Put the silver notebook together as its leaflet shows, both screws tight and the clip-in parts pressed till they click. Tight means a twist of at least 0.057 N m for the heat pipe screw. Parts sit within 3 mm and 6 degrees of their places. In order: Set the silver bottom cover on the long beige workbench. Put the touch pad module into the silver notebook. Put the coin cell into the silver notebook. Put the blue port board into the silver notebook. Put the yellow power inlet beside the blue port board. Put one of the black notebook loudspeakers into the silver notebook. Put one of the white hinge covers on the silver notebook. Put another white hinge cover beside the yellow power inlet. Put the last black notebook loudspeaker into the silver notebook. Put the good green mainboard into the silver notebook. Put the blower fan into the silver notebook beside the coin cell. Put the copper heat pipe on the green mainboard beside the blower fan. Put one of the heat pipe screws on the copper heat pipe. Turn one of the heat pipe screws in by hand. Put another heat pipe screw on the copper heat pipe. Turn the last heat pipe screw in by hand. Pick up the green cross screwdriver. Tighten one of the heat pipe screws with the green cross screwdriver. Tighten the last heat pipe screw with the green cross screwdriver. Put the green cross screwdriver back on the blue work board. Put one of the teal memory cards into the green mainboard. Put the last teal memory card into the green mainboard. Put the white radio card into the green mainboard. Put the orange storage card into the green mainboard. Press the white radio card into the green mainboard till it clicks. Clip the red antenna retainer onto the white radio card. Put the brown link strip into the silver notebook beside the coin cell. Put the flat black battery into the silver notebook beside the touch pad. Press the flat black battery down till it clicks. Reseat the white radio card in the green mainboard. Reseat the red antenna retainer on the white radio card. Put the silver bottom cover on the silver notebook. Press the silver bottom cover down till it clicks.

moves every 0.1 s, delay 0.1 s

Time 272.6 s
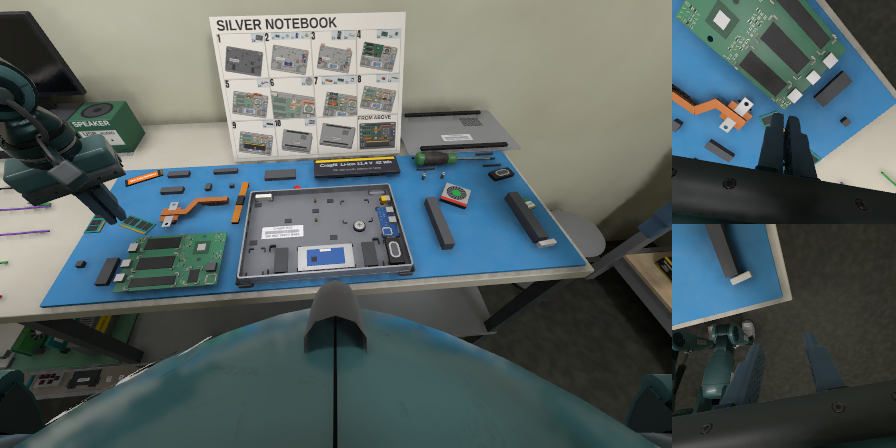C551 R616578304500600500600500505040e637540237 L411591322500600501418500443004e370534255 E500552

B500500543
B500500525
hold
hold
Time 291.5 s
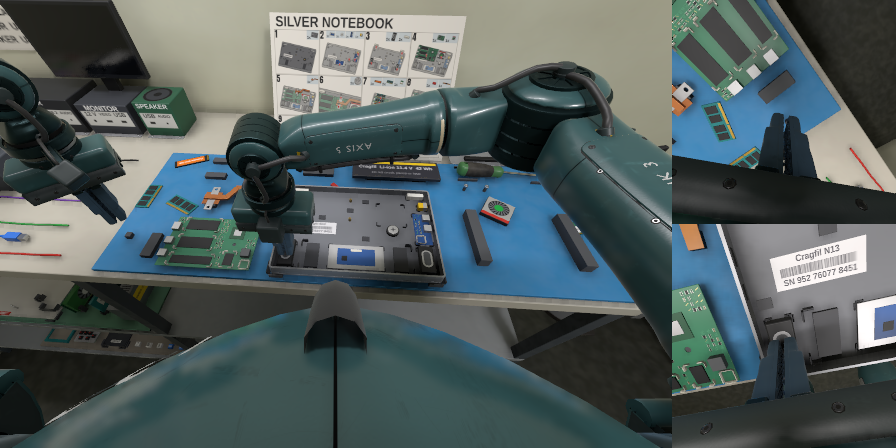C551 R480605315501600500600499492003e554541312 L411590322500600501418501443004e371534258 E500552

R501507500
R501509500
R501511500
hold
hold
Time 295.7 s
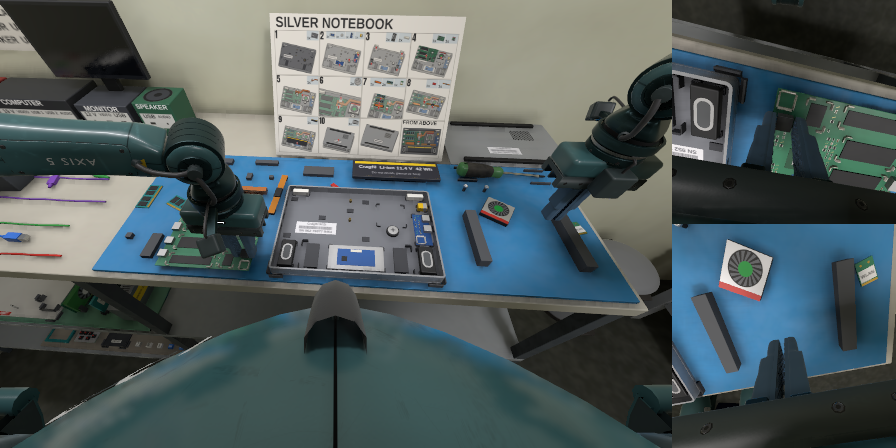C551 R594591322500600500600500492003e633537258 L462607315501600500400501507016e392535291 E500552

L500499500
L500493500
L501486501
L508479502
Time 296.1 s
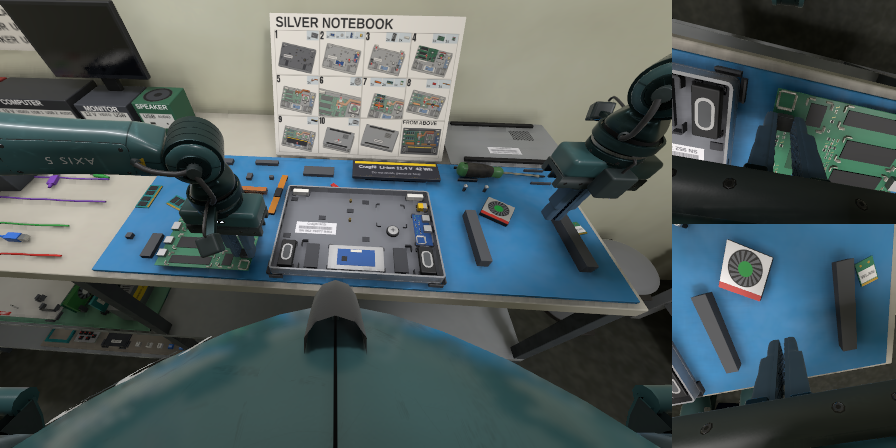C551 R594591322500600500600500492003e633537258 L462605315501600500400501507015e392533291 E500552

L517477504500500501500e515485511
L532484509e530487522
L546493513e541494529
L553498515e549499530
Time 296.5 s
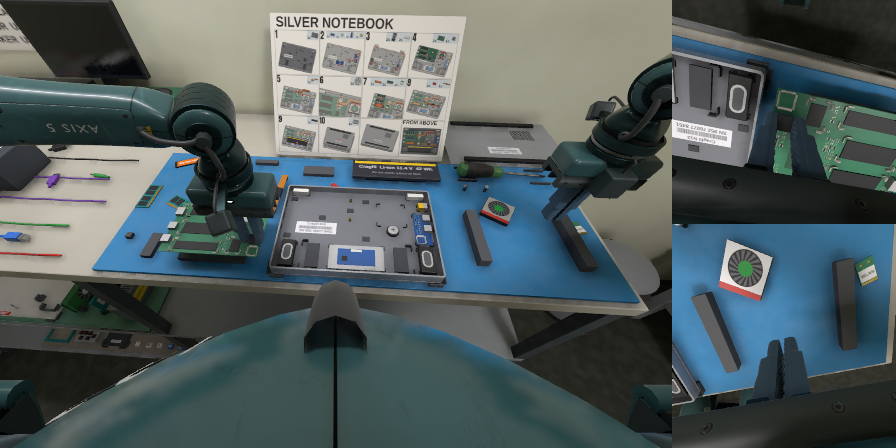C551 R594591322500600500600500492003e633537258 L470598318501600500400500507015e399529296 E500552

L556500515501500500500e551499526
L557500515
L556500515
L552500514
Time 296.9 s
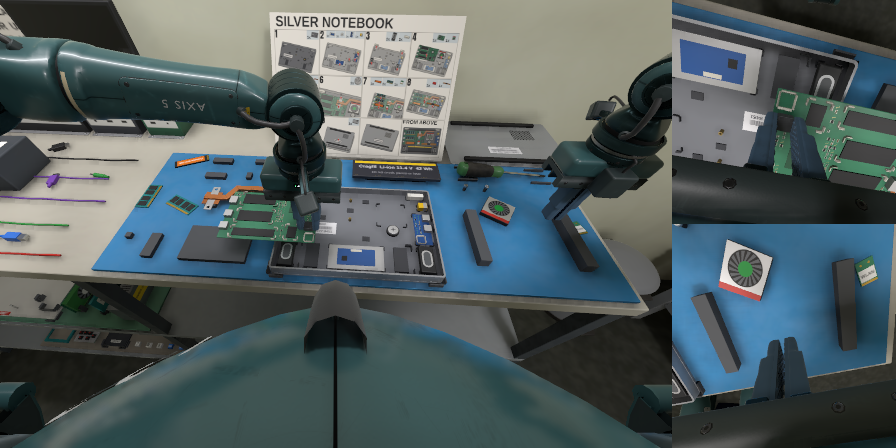C551 R594590322500600500600500492003e633537258 L494597324500600500400500507015e422529308 E500552

L545500512
L534503509
L523506507
L511505504
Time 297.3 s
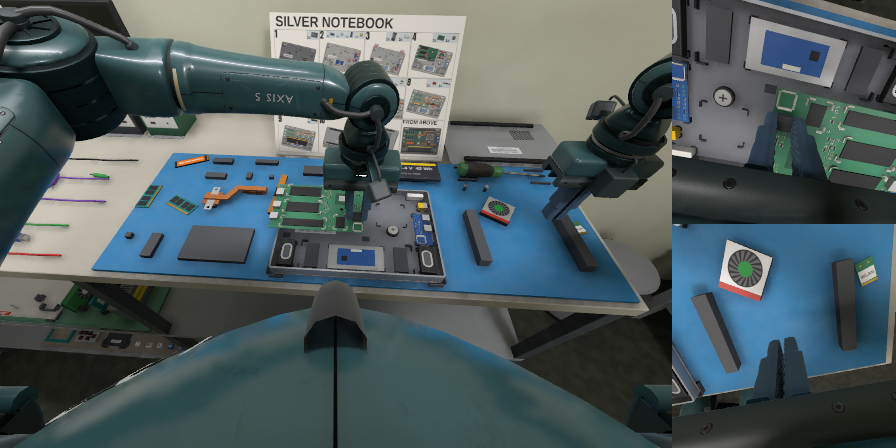C551 R594590322500600500600500492003e633537258 L514598328500600500400500507015e441531312 E500552

hold
hold
hold
L499507501
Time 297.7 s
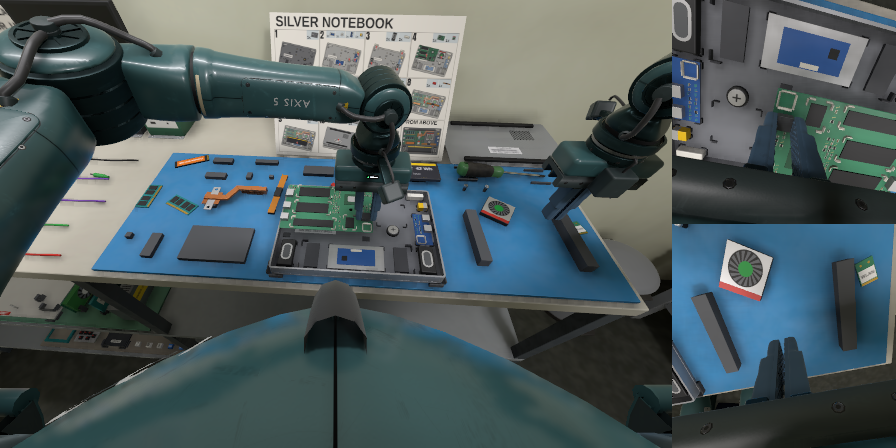C551 R594590322500600500600500492003e633537258 L517599329501600500400501507015e444532312 E500552

L499514501
L500515500
L500511500
L500508499
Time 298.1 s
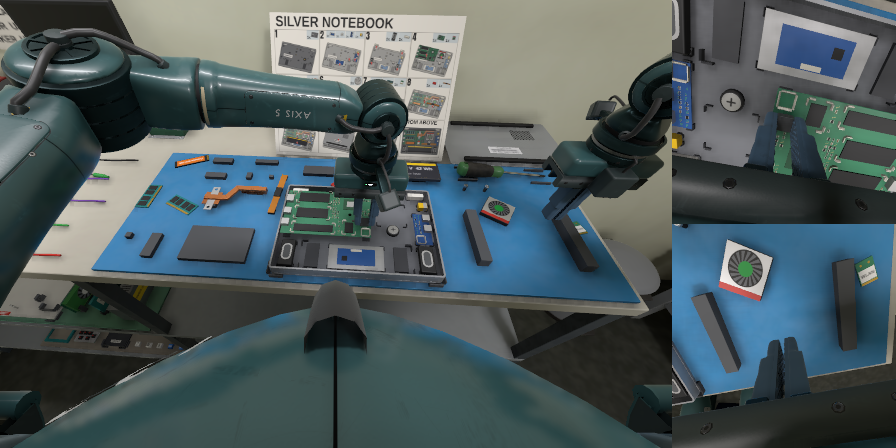C551 R594590322500600500600500492003e633537258 L517604330501600500400501507015e444535312 E500552

L500505500
L500505500
L500507499
hold
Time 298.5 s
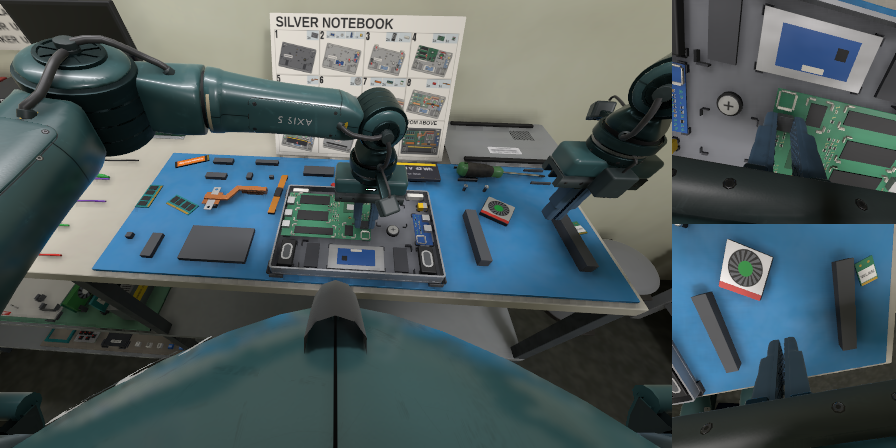C551 R594590322500600500600500492003e633537258 L517606330500600501400500506015e445536312 E500552

hold
hold
L499501500
L499496500
L500490500
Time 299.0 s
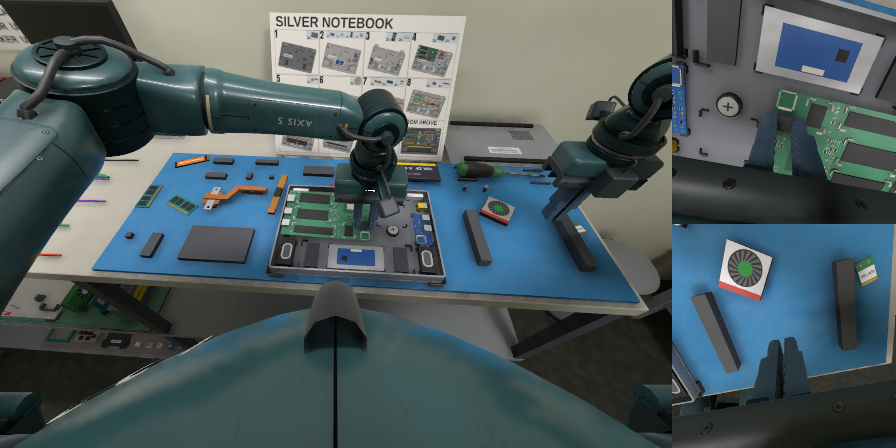C551 R594591322500600500600500492003e633537258 L517605329501600500400501506015e444536312 E500552

L500485500
L500490500
hold
hold
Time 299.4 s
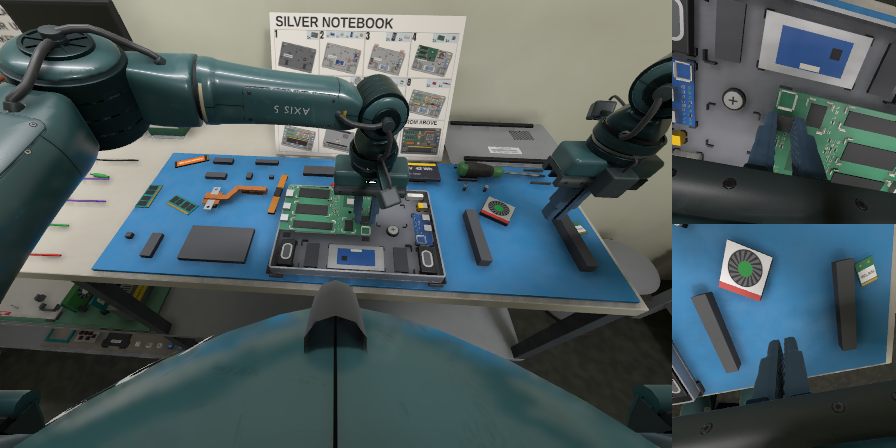C551 R594590322500600500600500492003e633537258 L517601330501600500400501507015e444534312 E500552

hold
L500504500497499500500
L500509500494499499500
L500510500495499499500
L500508500
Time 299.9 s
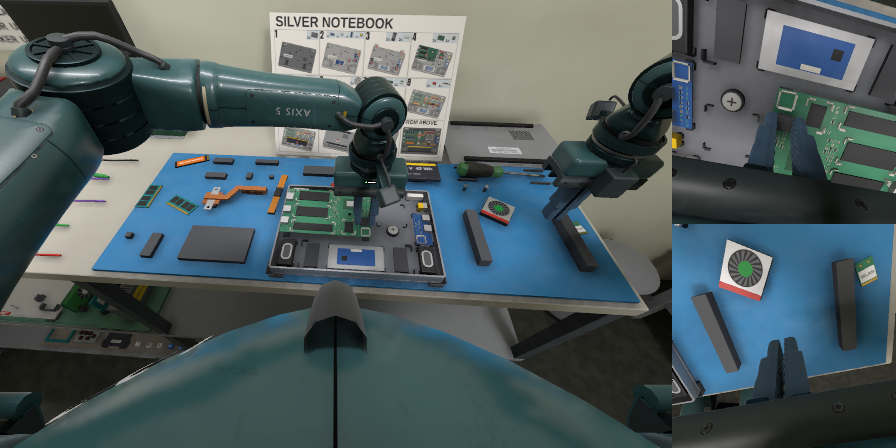C551 R594590322500600500600500492003e633537258 L517604330502600494400502505015e444537312 E500552

L500505500
L500505500
L500507499
L500508499
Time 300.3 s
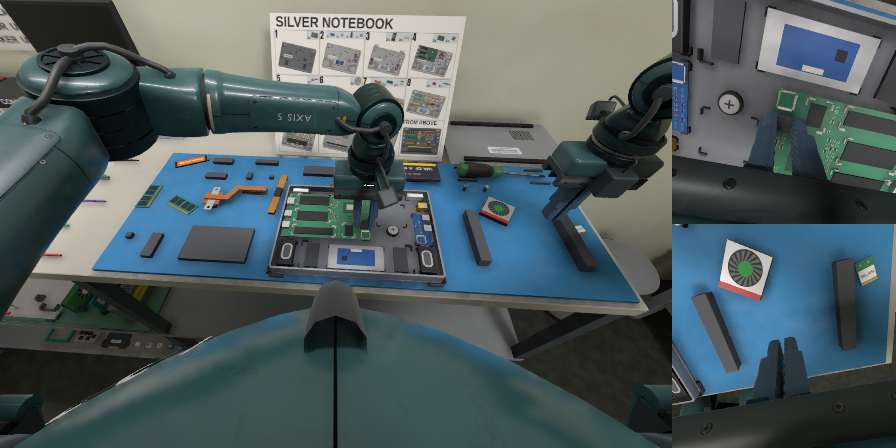C551 R594590322500600500600500492003e633537258 L517605330502600495400502505015e445537312 E500552

hold
hold
L500502500
L500497500
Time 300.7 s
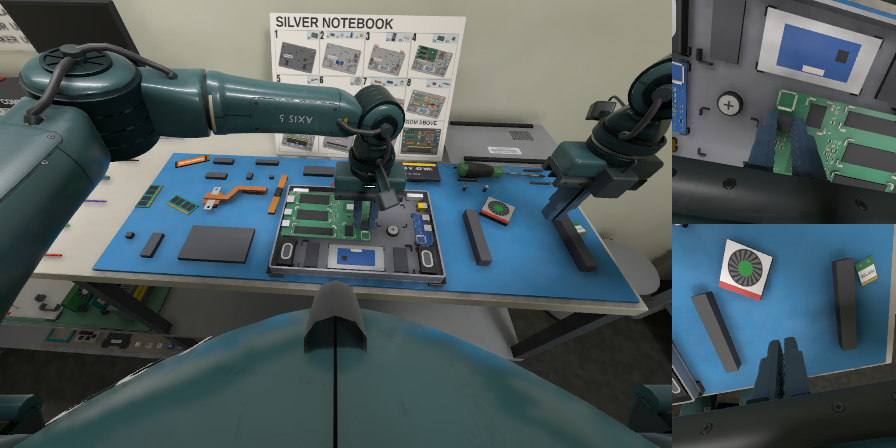C551 R594591322500600500600500492003e633537258 L517606330501600495400501505015e445537312 E500552

L500491500
L500487500
L500490500
hold
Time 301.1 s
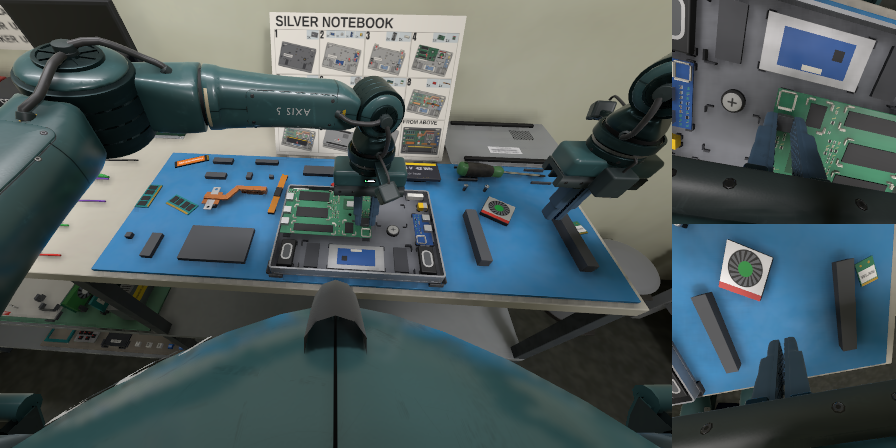C551 R594590322500600500600500492003e633537258 L517602330502600494400502505015e444536312 E500552

hold
hold
L499508500500500501500
L499514500500500502500
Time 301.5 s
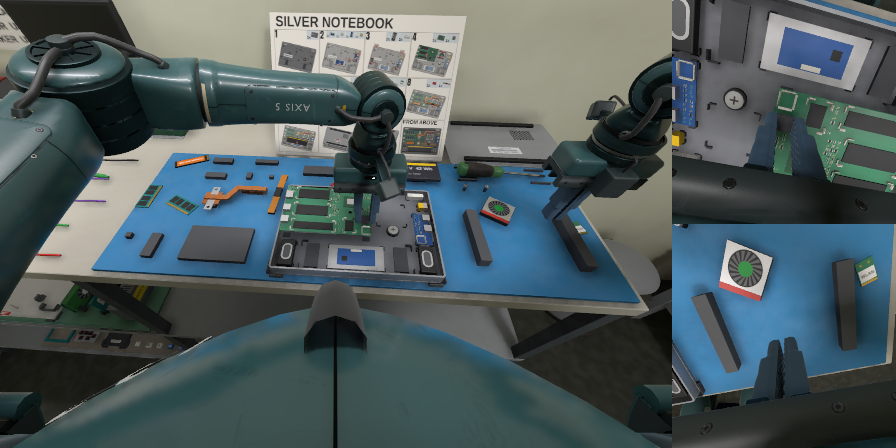C551 R594590322500600500600500492003e633537258 L517602330502600494400502505015e444536312 E500552

L500512500
L501506500
L500505499
L500507499
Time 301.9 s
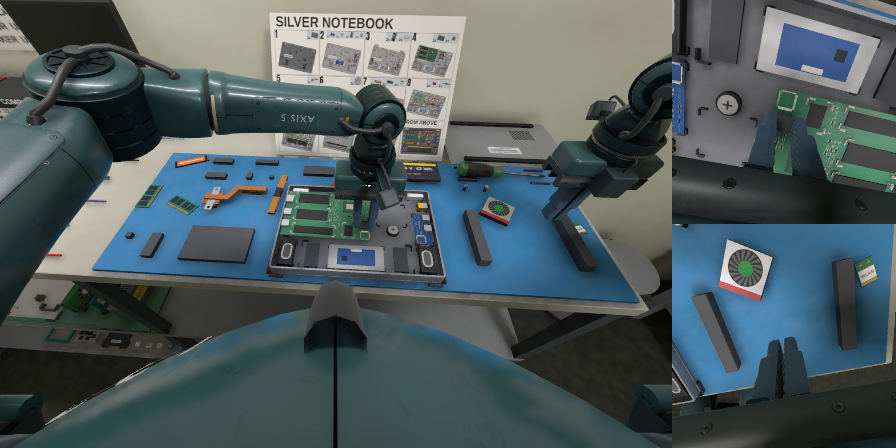C551 R594590322500600500600500492003e633537258 L517606330500600495400500505015e446538312 E500552

hold
hold
L500502500499500500500
L500498500500500500500
L500495500500500499500
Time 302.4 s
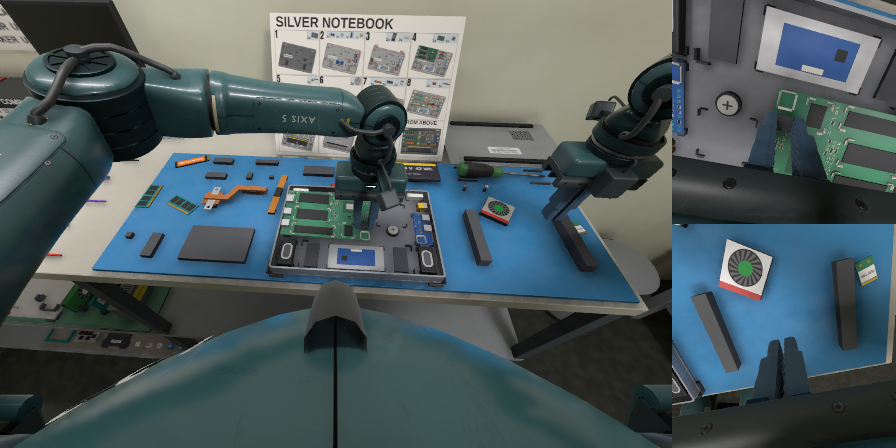C551 R594591322500600500600500492003e633537258 L517606330499600495400500505015e446537312 E500552

L500494499499500498500e497496500
L500496499498501498500e497498500
L500497500498501498500e497500500
Le499499500
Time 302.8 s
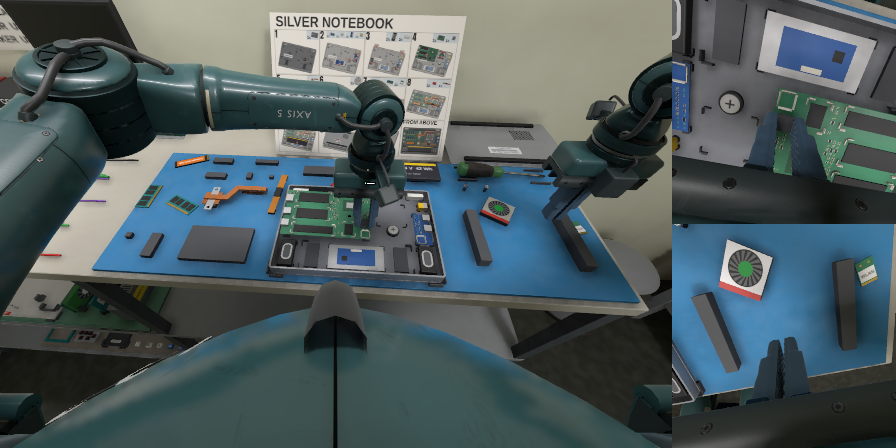C551 R594590322500600500600500492003e633537258 L517604329502600493400503506015e444537312 E500551

hold
hold
hold
L500501500499500500500
L500502500499500499500
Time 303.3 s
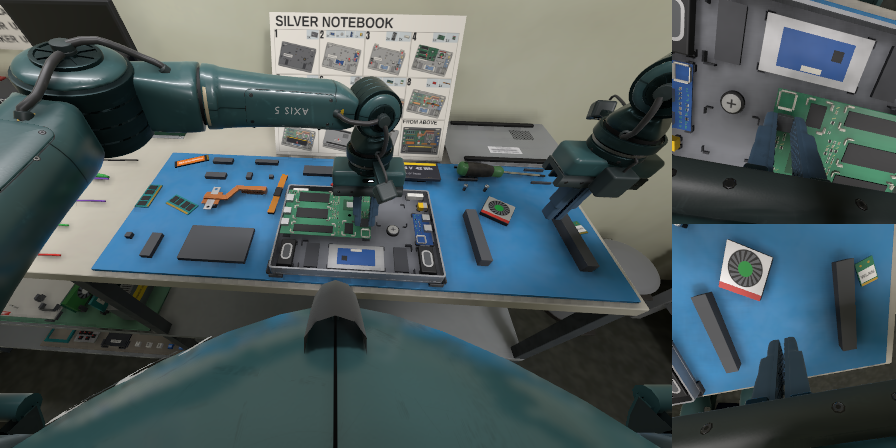C551 R594590322500600500600500492003e633537258 L517603330503600492400504506015e444536312 E500552

L500502499499501499500
L500502499499501499500
L500501500
hold
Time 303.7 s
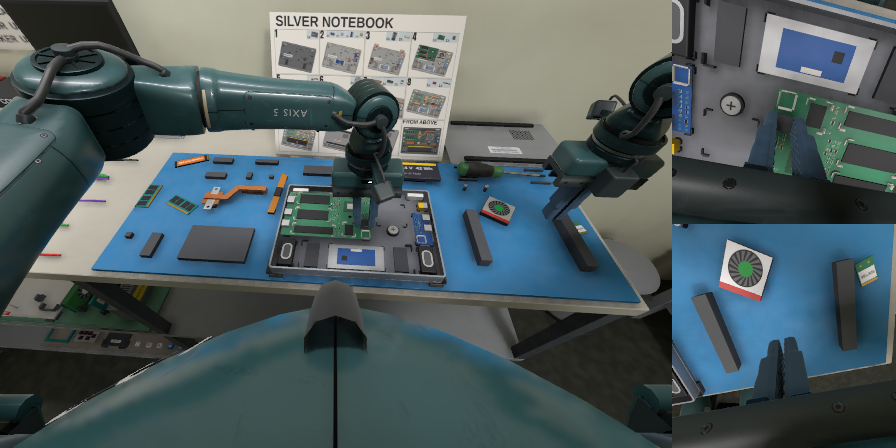C551 R594590322500600500600500492003e633537258 L517604329505599490400505506015e443537312 E500552

hold
L500502500
L500504500
L500504500
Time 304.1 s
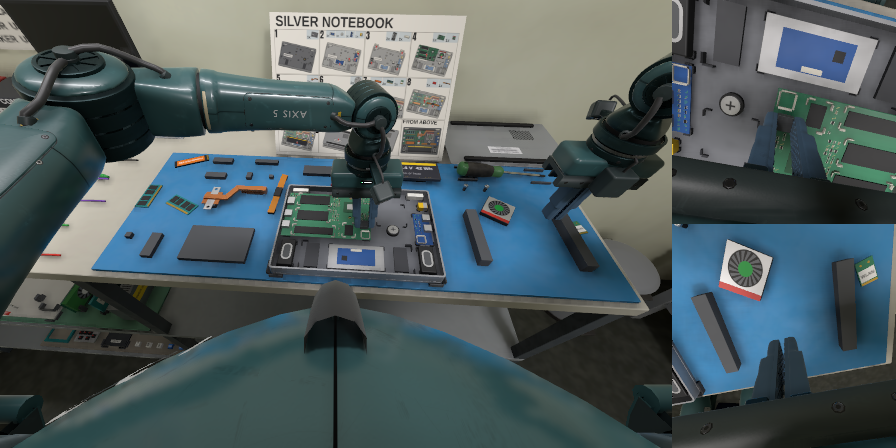C551 R594590322500600500600500492003e633537258 L517605329505599490400506506015e443538312 E500552

L500503500
L500502500
L500502500
hold
hold
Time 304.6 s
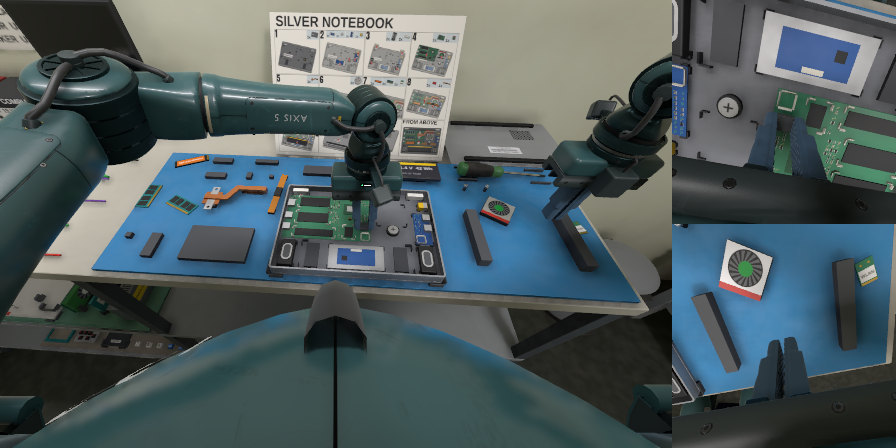C551 R594590322500600500600500492003e633537258 L517606329505599490400506506015e444538312 E500552

L500500500
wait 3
L500500500500500500510
L500500500500500500506
hold
hold
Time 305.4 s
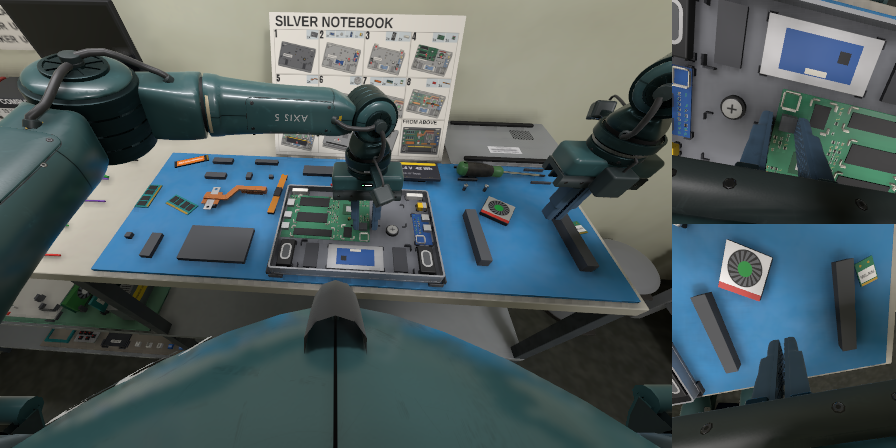C551 R594590322500600500600500492003e633537258 L517606329505599490400506507021e443538312 E500552

R498501504500503500540 L499498500
R495505513500512500540 L500491500
R492508523500520500540 L496483500
R490510529500526500540 L485478499500498500500
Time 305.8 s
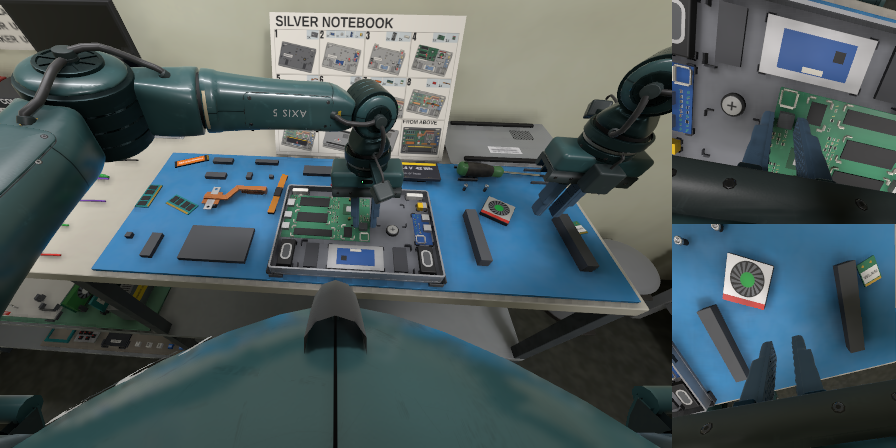C551 R592592326500600500598500480022e632537261 L517603329505599490400506507021e443538312 E500552

R489511531500528500536 L471479498500495500500
R489512528500526500500 L454486497501491501500
R491514522500520500500 L442493496501489502500
R495517514500511500500 L438496495501488502500
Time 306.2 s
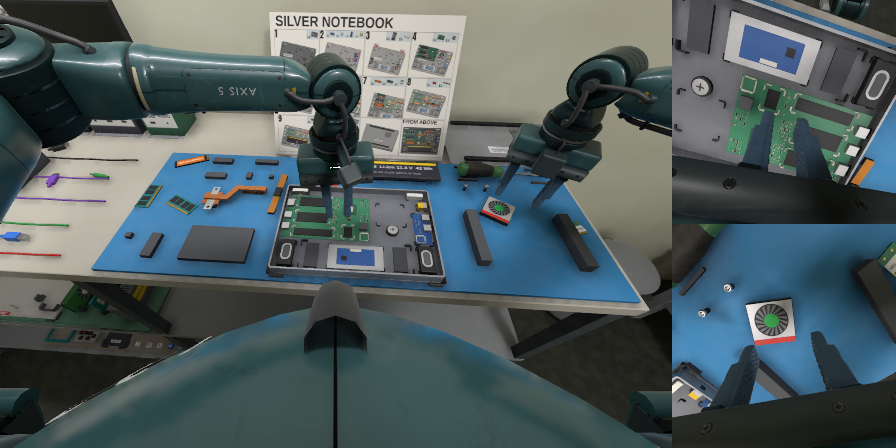C551 R587598339499600499581500442062e625538275 L498596328505600492400505495021e424532309 E500552

R498516506 L437496494501488501500
R500509502501500500500 L437496494501488501500e446494472
L436497495501488502500e450494468
L437497495501489502500
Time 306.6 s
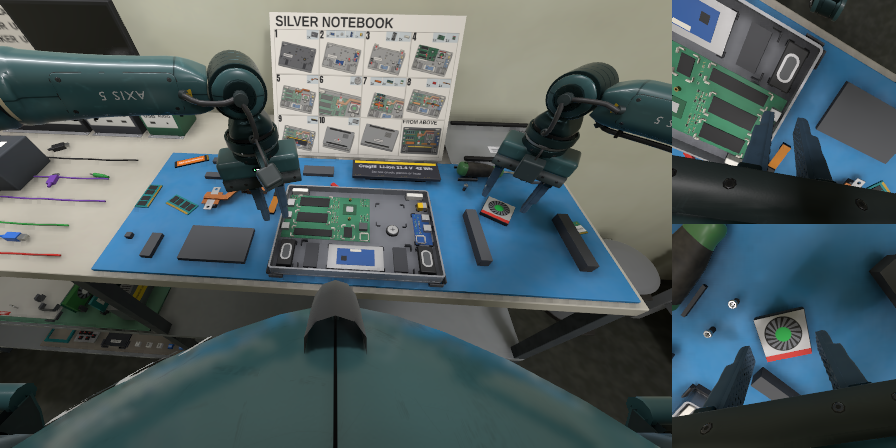C551 R587602341499600499579500439063e624540277 L470594326505600496403504476021e400529297 E500551

L437497495500489502500
L437496495500489502500
L437496496501488502500
L437496496501488502500e470504457
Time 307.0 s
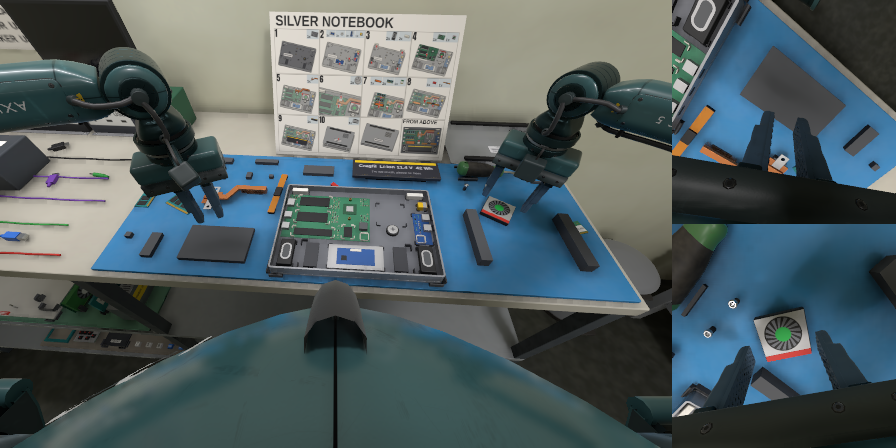C551 R587602341499600500579500439063e624540277 L442592324503600498408502460021e381531278 E500552

L439497496501489502500e476503459
L443497496501490502500
L451497496501491502500
L461498497501493501500
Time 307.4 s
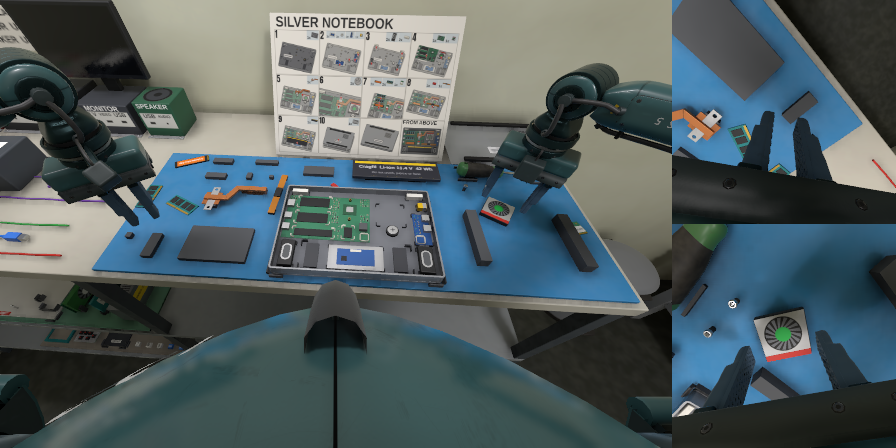C551 R587602341499600499579500439063e624540277 L417591323501600500416501446021e372534261 E500552

L472499498501495501500
L486499499
hold
hold
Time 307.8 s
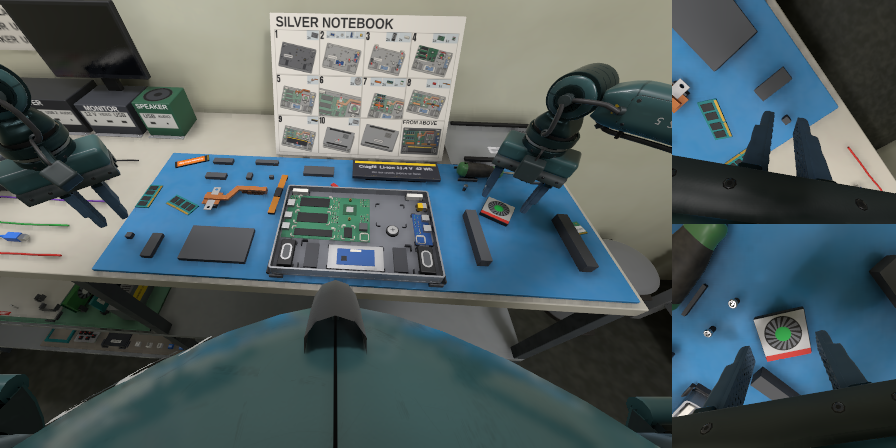C551 R587602341499600500579500439063e624540277 L409591322501600501418501443021e371535257 E500552

hold
R499508499500500499500
R499515499500500498500
R500516500
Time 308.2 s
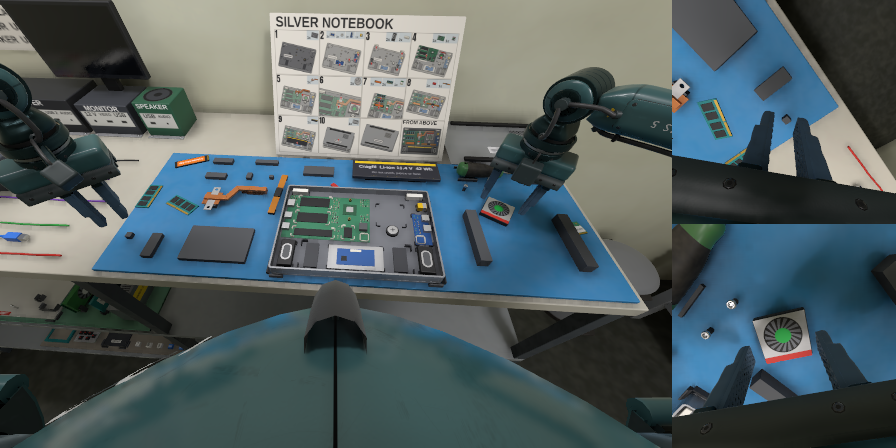C551 R587605341500600499579499439063e624540277 L409591322501600501418501443021e371535257 E500552

R500512500
R500508500
R500505500
hold
